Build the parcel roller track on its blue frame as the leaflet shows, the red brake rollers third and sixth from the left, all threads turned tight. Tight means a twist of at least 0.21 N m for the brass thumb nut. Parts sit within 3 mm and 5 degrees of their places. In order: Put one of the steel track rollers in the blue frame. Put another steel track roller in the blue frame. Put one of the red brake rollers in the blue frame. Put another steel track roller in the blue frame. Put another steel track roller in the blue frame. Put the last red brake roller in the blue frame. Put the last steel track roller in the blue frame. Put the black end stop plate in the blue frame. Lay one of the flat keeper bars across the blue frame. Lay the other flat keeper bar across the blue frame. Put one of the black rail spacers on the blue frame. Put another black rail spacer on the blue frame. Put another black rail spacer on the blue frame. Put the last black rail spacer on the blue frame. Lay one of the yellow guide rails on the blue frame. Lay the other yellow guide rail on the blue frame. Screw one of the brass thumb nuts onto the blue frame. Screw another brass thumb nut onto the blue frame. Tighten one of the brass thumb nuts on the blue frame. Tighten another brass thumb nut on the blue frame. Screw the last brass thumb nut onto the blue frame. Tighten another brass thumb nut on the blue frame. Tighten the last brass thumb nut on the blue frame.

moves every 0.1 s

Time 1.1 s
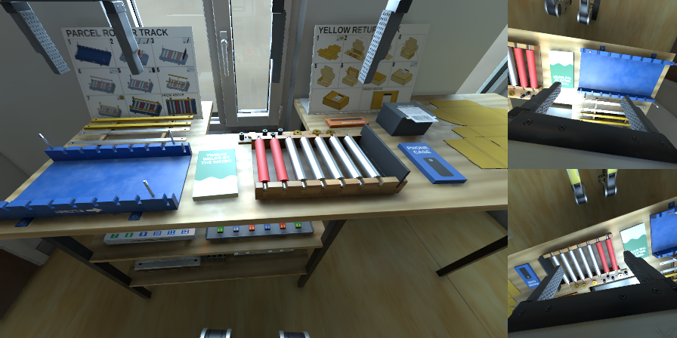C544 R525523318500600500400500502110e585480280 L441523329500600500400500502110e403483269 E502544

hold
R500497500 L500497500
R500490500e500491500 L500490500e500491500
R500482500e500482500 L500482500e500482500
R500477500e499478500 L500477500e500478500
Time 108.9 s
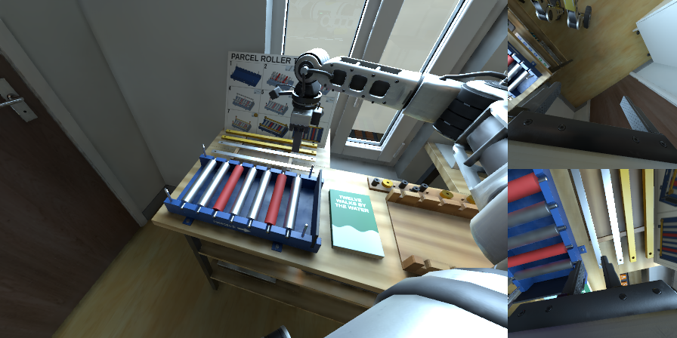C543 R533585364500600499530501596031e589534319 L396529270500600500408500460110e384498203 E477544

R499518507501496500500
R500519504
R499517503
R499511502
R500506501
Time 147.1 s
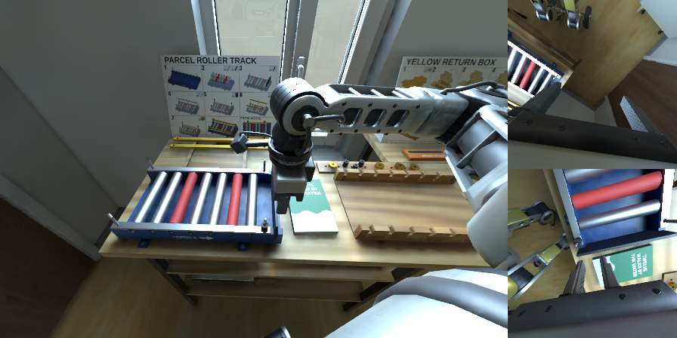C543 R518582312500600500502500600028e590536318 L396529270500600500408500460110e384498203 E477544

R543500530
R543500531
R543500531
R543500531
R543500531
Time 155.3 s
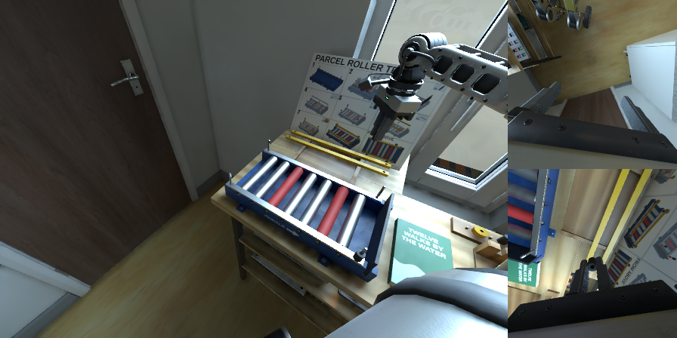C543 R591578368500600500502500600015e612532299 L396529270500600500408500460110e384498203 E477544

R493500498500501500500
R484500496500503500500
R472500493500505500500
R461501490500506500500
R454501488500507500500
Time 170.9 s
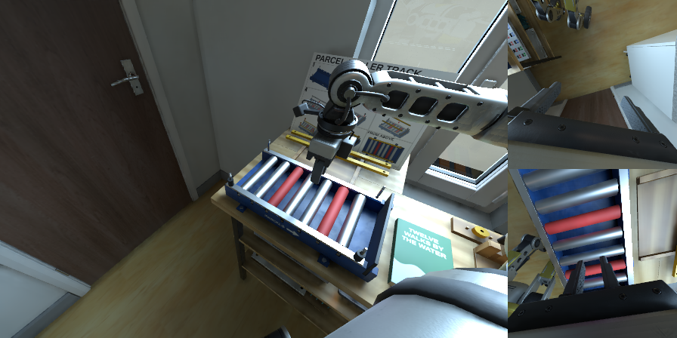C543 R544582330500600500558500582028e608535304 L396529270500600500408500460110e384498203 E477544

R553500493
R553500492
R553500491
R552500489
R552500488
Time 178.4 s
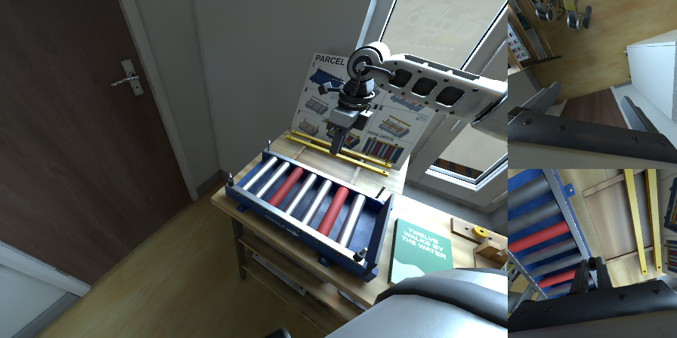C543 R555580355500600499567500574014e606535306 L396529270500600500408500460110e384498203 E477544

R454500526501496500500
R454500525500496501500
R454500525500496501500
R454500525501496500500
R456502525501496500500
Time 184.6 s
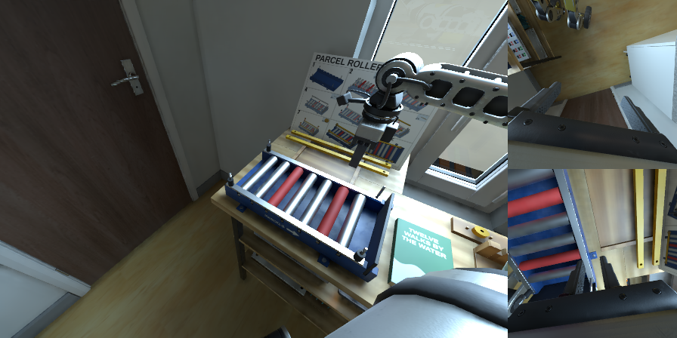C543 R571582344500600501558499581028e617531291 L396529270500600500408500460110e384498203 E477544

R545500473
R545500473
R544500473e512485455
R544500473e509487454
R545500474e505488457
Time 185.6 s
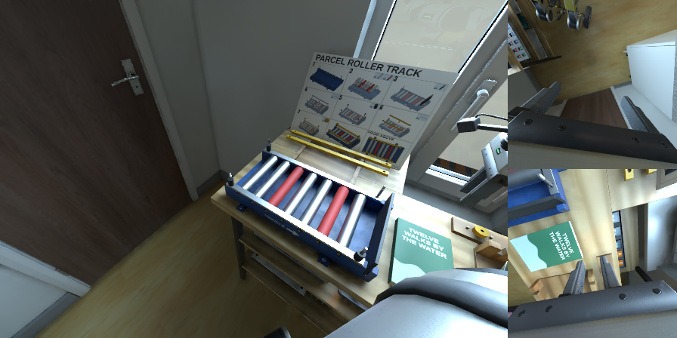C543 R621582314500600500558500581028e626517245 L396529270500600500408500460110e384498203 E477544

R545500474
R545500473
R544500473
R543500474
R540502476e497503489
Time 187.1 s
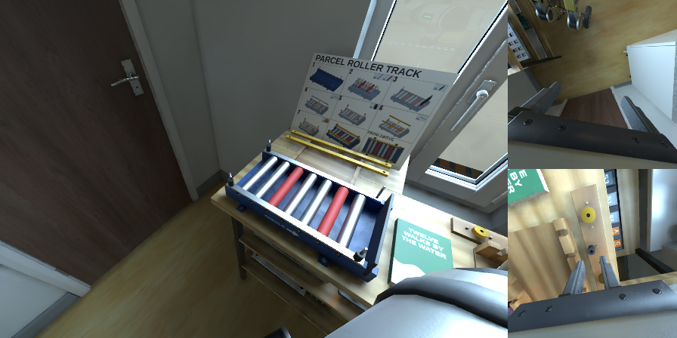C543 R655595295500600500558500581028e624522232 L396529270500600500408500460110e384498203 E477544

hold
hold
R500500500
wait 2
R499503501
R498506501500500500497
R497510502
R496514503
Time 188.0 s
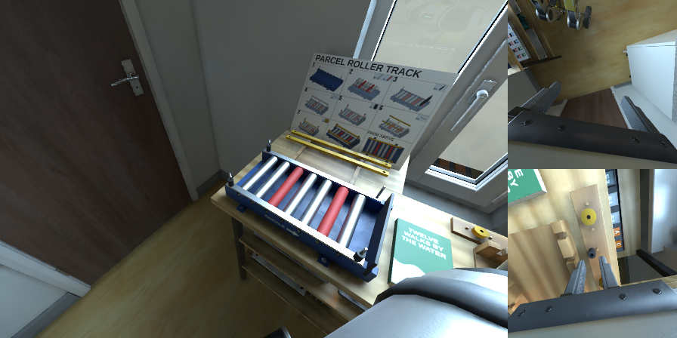C543 R654599296500600500558500581025e624522233 L396529270500600500408500460110e384498203 E477544

R496516503e502508504
R497515502
R499513501
R500511500
R500507500
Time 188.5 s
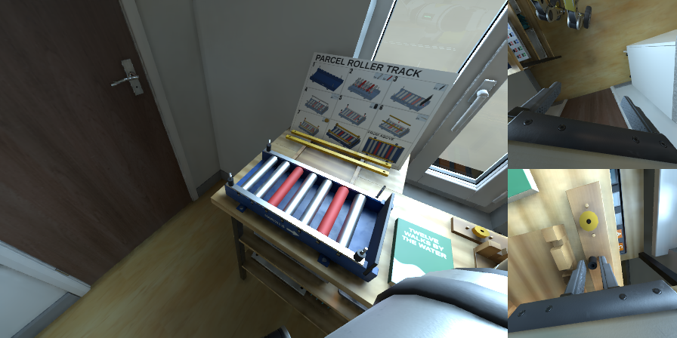C543 R653606296500600500558500581025e625525235 L396529270500600500408500460110e384498203 E477544

R500504500
hold
hold
R500500500500500500475
hold
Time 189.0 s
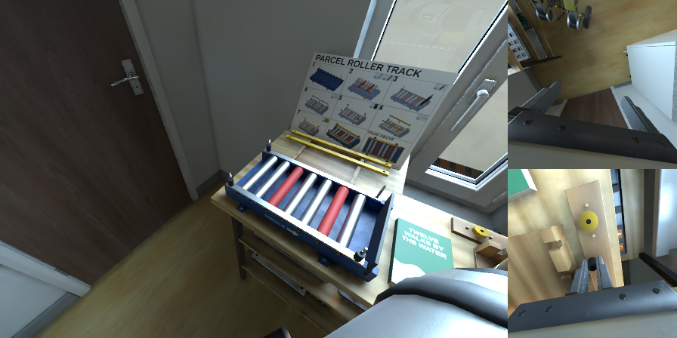C543 R653607296500600500558500581015e625525235 L396529270500600500408500460110e384498203 E477544

hold
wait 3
R500496500
R499489500
R498478500
R498468501e497491493
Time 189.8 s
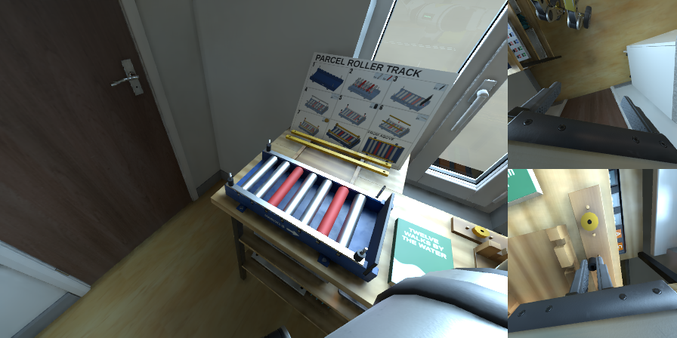C543 R652601296500600500558500581015e624523234 L396529270500600500408500460110e384498203 E477544

R496460502e497489494
R493457503e497486496
R486462506e497487497
R478472510e498491499
R469484515e500495503
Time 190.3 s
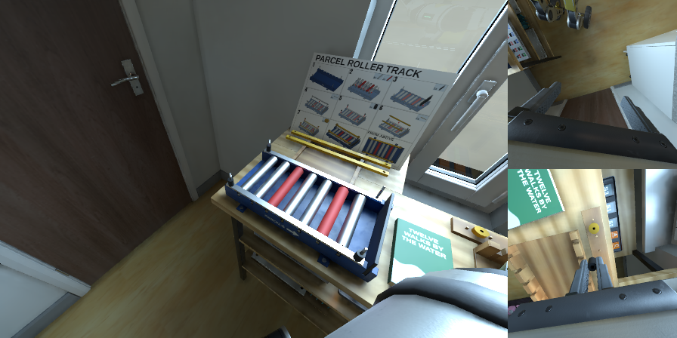C543 R646581299501600500558500581015e623517231 L396529270500600500408500460110e384498203 E477544

R461494519
R456499521
R455500521
R455500521
R455501521e506505521
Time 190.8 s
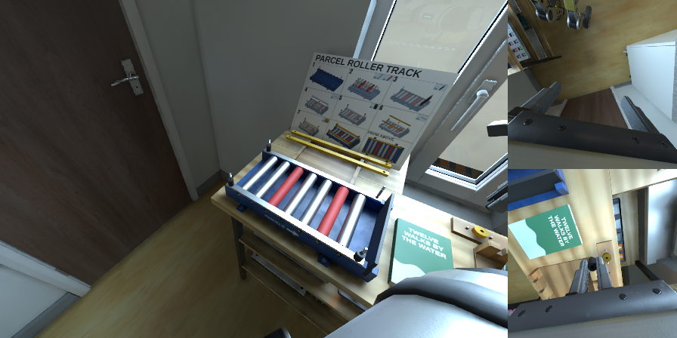C543 R623580310501600500558500581015e624515238 L396529270500600500408500460110e384498203 E477544

R455501522
R456500522
R456500521
R455500521
R457501520
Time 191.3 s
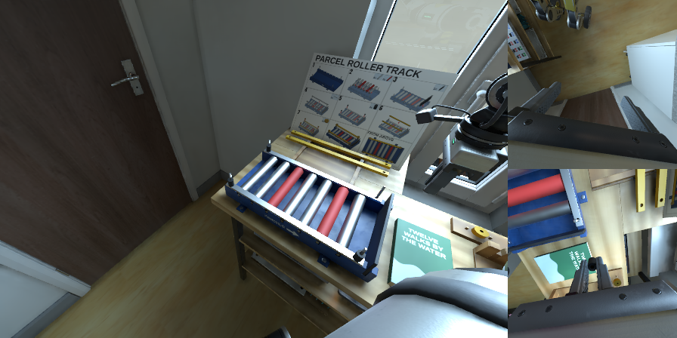C543 R598580321501600500558500581015e627518256 L396529270500600500408500460110e384498203 E477544

R461503518
R470506514
R480508509
R490506505
R496504502
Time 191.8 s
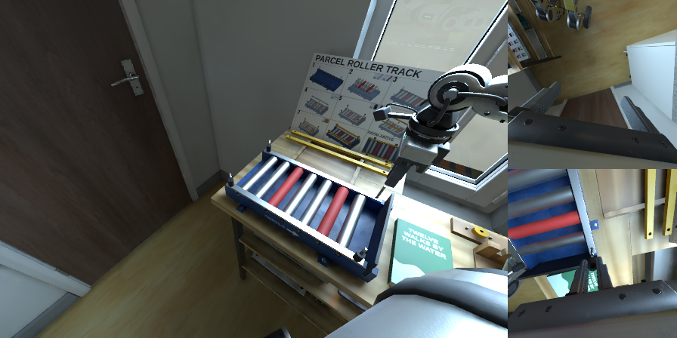C543 R583583328500600500558500581015e625522269 L396529270500600500408500460110e384498203 E477544

R499503501
hold
hold
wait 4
R500501500
R500502500
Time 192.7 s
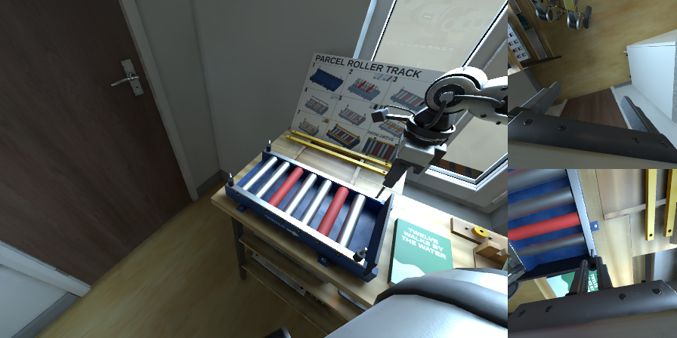C543 R583584328500600500558500581015e625522270 L396529270500600500408500460110e384498203 E477544

R500505500
R500507500
R500508500
R500508500
R500508500
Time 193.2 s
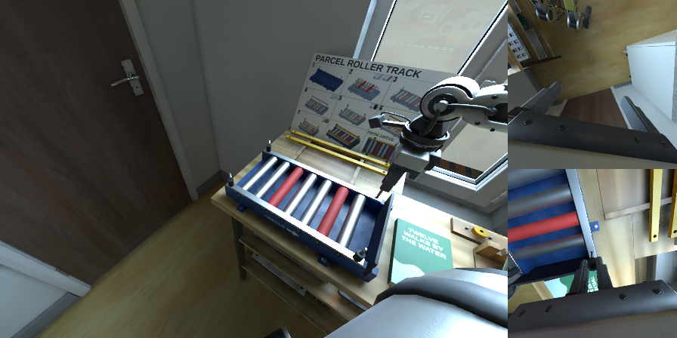C543 R583588328500600500558500581015e625522270 L396529270500600500408500460110e384498203 E477544

R500507500
R500505500
R500503500
R500501500
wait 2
R500502500
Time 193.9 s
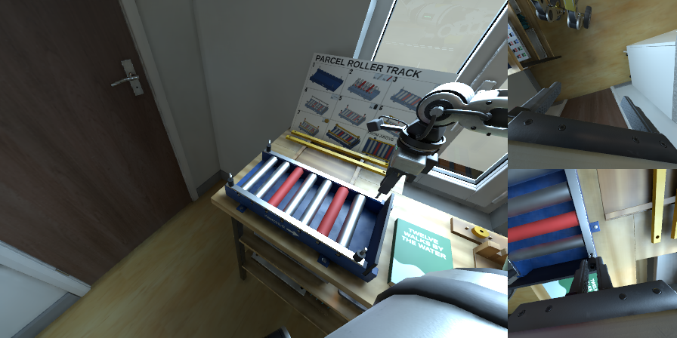C543 R583590328500600500558500581015e625522271 L396529270500600500408500460110e384498203 E477544

R500505500
R500509500
R500511500
R500511500
R500510500
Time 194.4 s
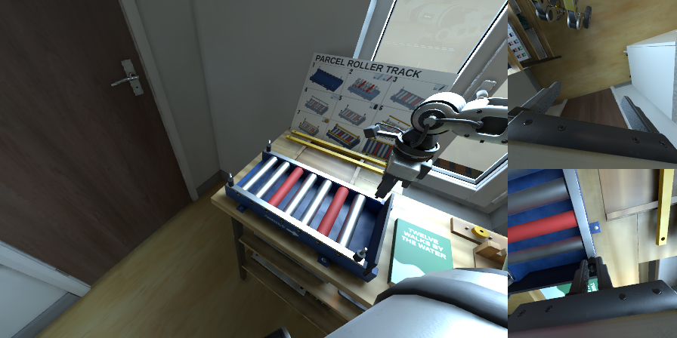C543 R583594328500600500558500581015e625522272 L396529270500600500408500460110e384498203 E477544

R500507500
R500504500
hold
R500501500500500500513
hold
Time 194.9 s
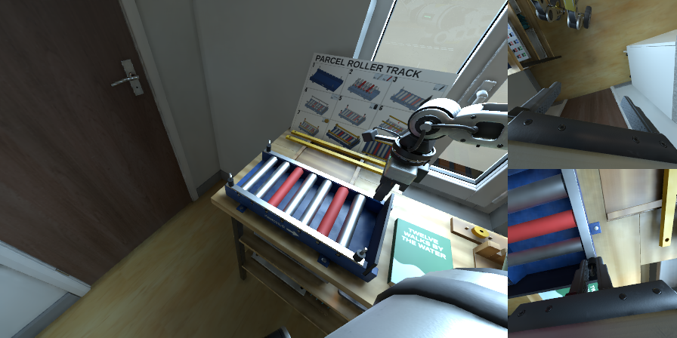C543 R583596328500600500558500581015e625523272 L396529270500600500408500460110e384498203 E477544

hold
R500500500
hold
hold
R500495500
R500490500e501504497
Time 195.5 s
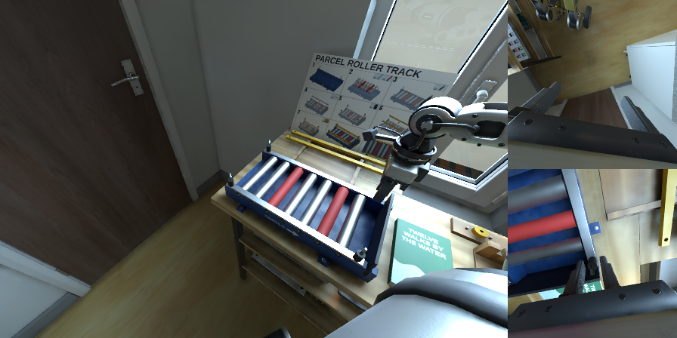C543 R583595328500600500558500581028e625522272 L396529270500600500408500460110e384498203 E477544

R501482502e502503495
R502475506
R506474516
R509478527500499500503
R512487538
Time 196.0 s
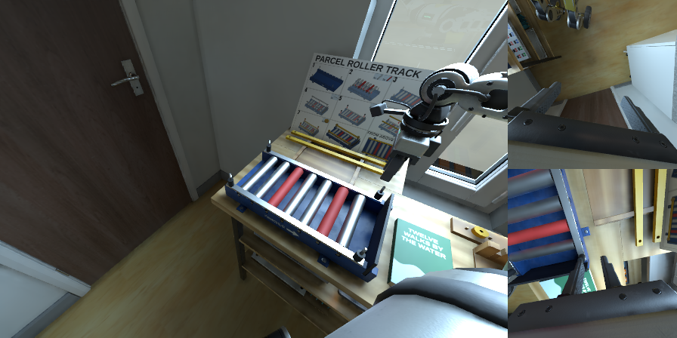C543 R586583337500600500558500582031e624525274 L396529270500600500408500460110e384498203 E477544

R515495545
R517500548
R517502547500500500503
R514505540
R511508532
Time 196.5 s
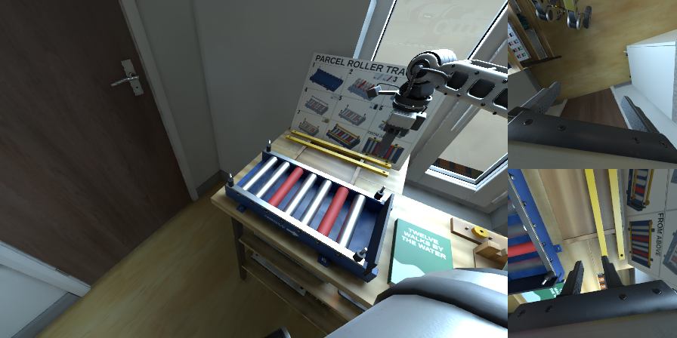C543 R594584361499600499558501582034e617531291 L396529270500600500408500460110e384498202 E477544

R508513521
R505518512
R502519506
R501517503
R501512501
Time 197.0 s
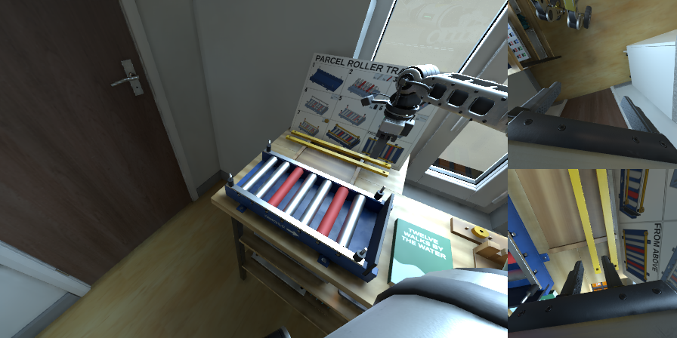C543 R596593366500600500558501582034e614535296 L396529270500600500408500460110e384498203 E477544

R501506501
R500503501
hold
hold
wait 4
R496501503
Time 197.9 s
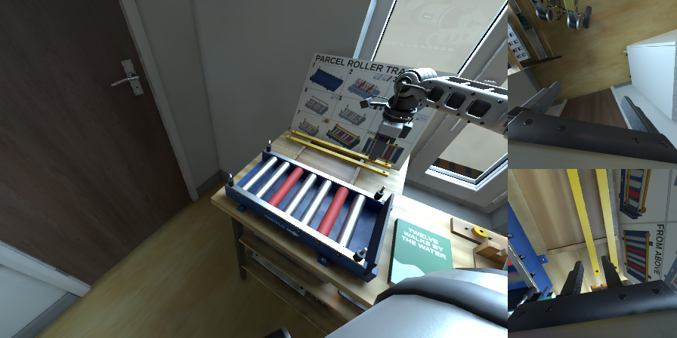C543 R596594366500600500558500582034e614535296 L396529270500600500408500460110e384498203 E477544

R490503508500500500496
R481505514
R473506519500500500496
R468507522
R467508524
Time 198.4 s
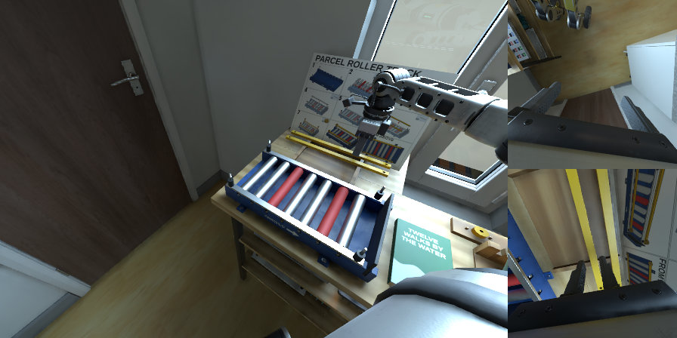C543 R584597374499600500558500582026e606539305 L396529270500600500408500460110e384498203 E477544

R469509523
R472511520500500499497
R480514514
R488516509501500500500
R496516504
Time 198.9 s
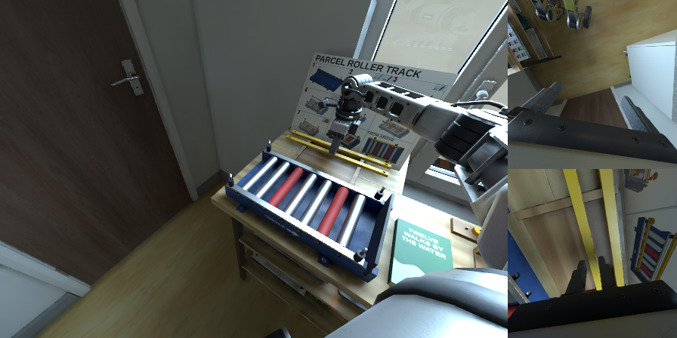C543 R571603383500600500558500582023e594544315 L396529270500600500408500460110e384498203 E477544

R499514501
R500509500
hold
R500501500
R500501500500500500477
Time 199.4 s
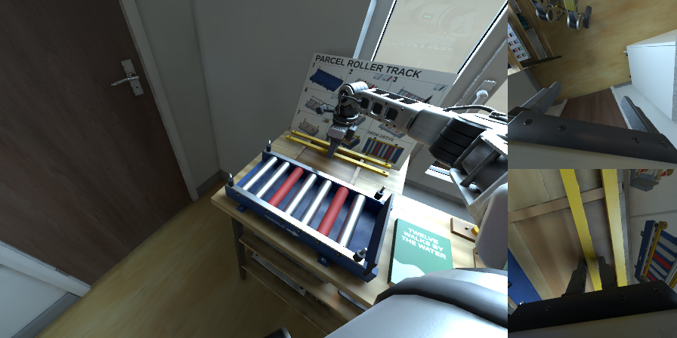C543 R571608384500600500558500582023e593545315 L396529270500600500408500460110e384498203 E477544

hold
hold
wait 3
R500496500
R500490500
R500478499
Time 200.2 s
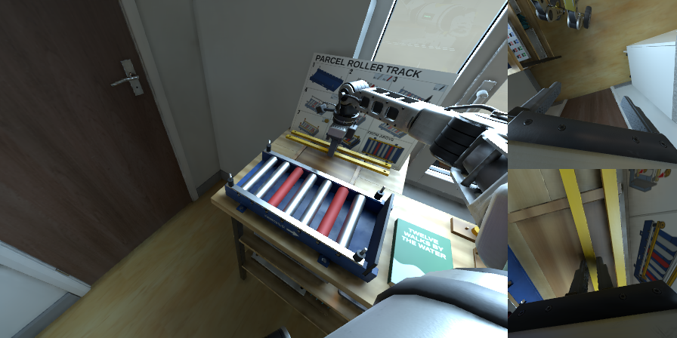C543 R571606384500600500558500582015e593545315 L396529270500600500408500460110e384498202 E477544

R499468498
R497458497
R496454495
R492459490
R487468483
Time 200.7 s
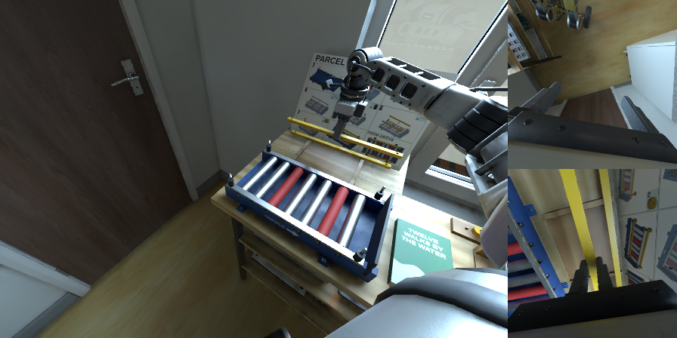C543 R569585381500600500558500582015e596538314 L396529270500600500408500460110e384498203 E477544

R480480474
R474491466499499500500
R472498462
R471500461499499501500e511496491
R473503465500499501500e508497493
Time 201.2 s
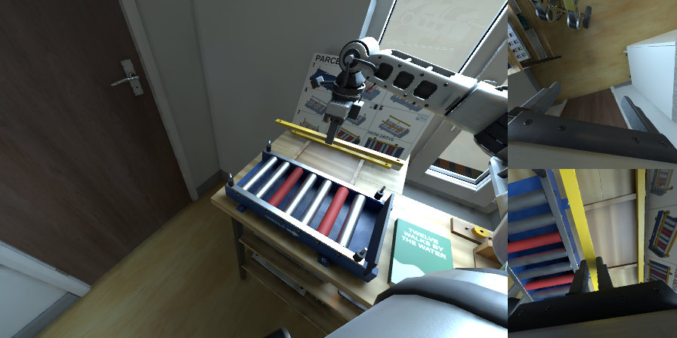C543 R556579363500600500557500582015e603536309 L396529270500600500408500460110e384498203 E477544

R478506471
R485511480499499500500
R491513488
R495510494
R498505498
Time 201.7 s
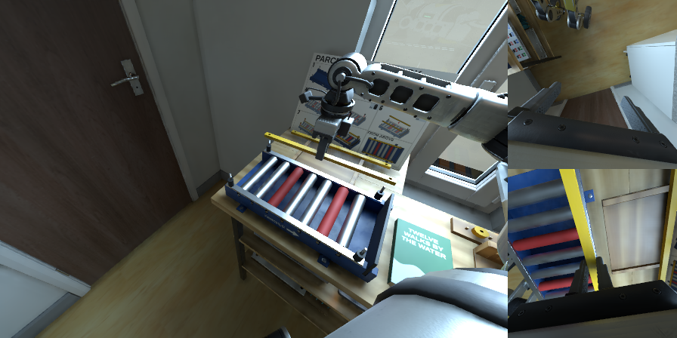C543 R548584353500600500556500583015e604537308 L396529270500600500408500460110e384498203 E477544

hold
R500501500
hold
hold
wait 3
R500500500500502500500
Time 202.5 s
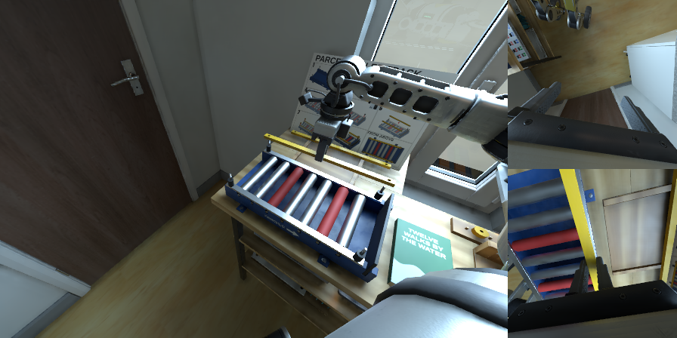C543 R548585352500600500556500583015e604538307 L396529270500600500408500460110e384498203 E477544

R500501500500503500500
R500502500
R500504500
R500505500
R500506500
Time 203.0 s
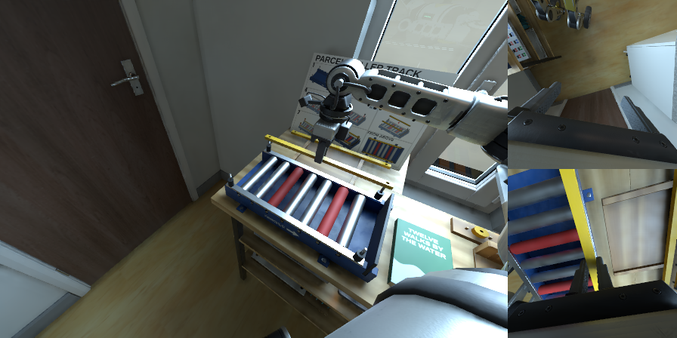C543 R548587353500600500558500582015e604538307 L396529270500600500408500460110e384498203 E477544

R500508500
R500509500
R500508500
R500506500
R500504500
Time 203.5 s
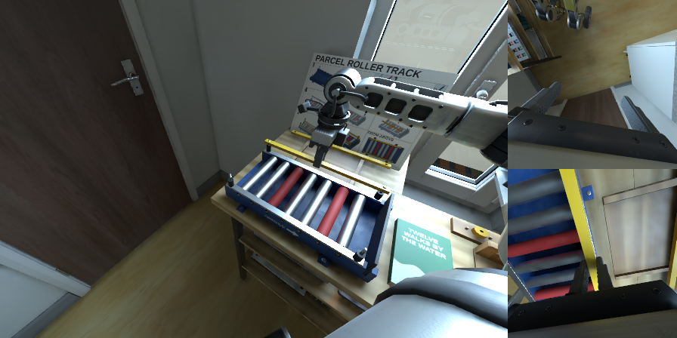C543 R548591353500600500558500582015e604539307 L396529270500600500408500460110e384498203 E477544

R499502500
hold
R500500500
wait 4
R500500500
R500501500
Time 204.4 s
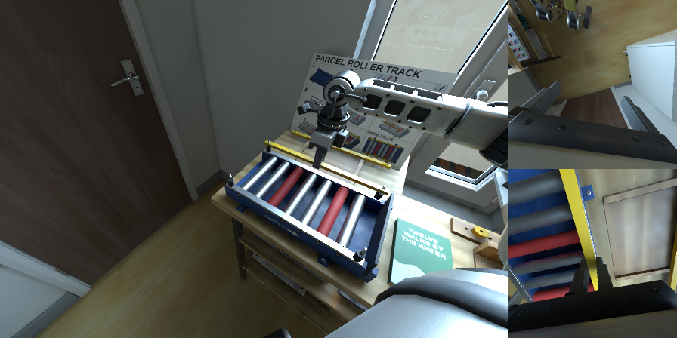C543 R548592353500600500558500582015e604539307 L396529270500600500408500460110e384498203 E477544

hold
R500501500
R500501500
hold
R500500500500500500513
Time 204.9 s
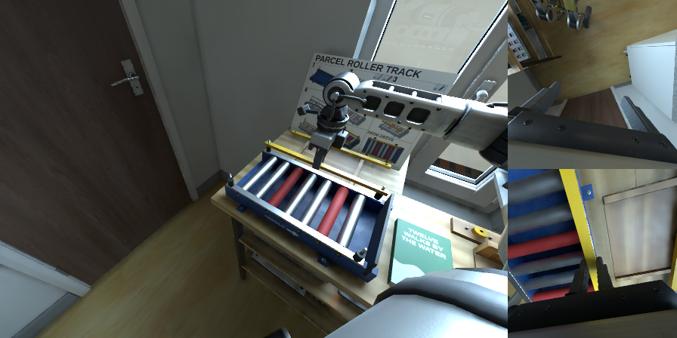C543 R548593353500600500558500582015e604540307 L396529270500600500408500460110e384498203 E477544

hold
hold
hold
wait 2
R500496500
R501491500
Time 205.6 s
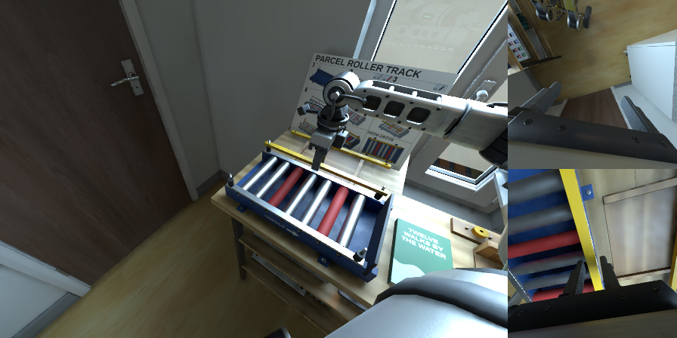C543 R548592353500600500558500582028e604539307 L396529270500600500408500460110e384498203 E477544

R505485502
R513483505
R526486511
R538491515500500500503
R545495518
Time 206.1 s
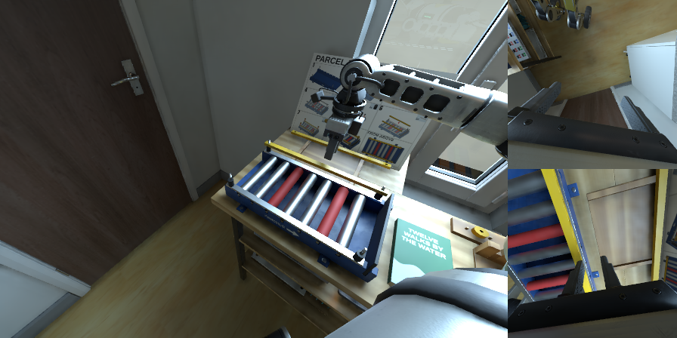C543 R559585357500600500558500582031e608537304 L396529270500600500408500460110e384498203 E477544

R548497520
R549497520
R549497520
R549498520
R547499519500500500503
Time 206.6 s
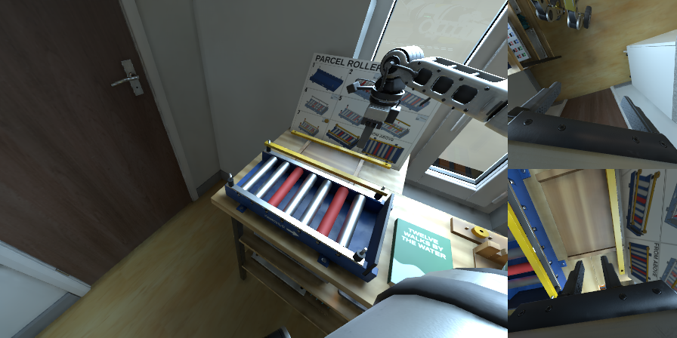C543 R586584369500600500558500582031e610535301 L396529270500600500408500460110e384498203 E477544

R541501517
R533505514
R521512510501500499500
R511517506
R505519503
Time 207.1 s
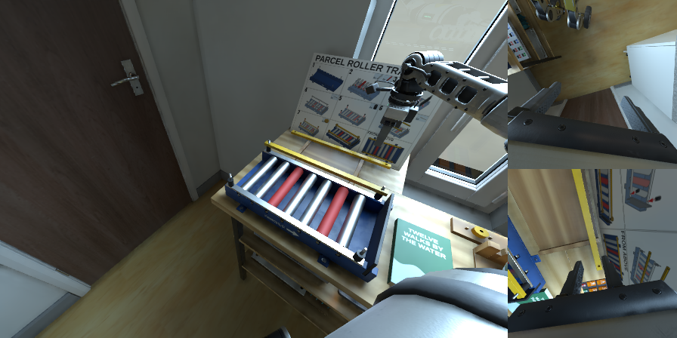C543 R601588375500600500558500582034e608536303 L396529270500600500408500460110e384498203 E477544

R503517501
R501512501
R501506500
R500503500
hold
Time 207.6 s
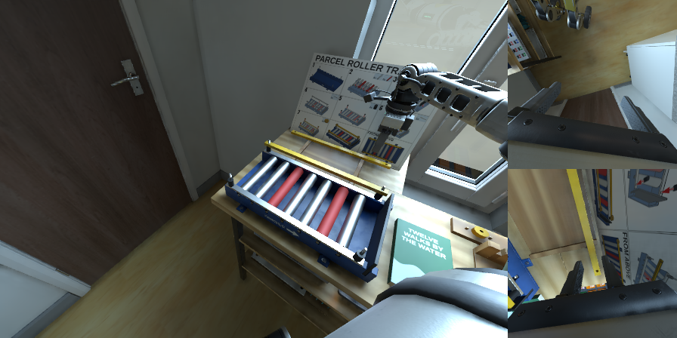C543 R602594376500600500558500582034e608538304 L396529270500600500408500460110e384498203 E477544

hold
R500500500
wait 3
R496501503
R490503508
R480505514
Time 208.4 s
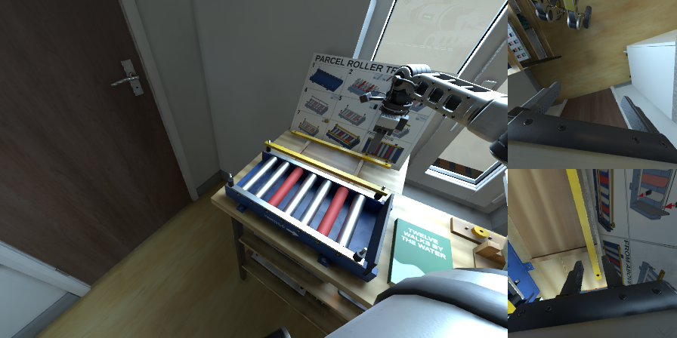C543 R599595378500600500558500582034e606538305 L396529270500600500408500460110e384498203 E477544

R473506518500500500497
R468507521
R466508522
R468509522
R472510519
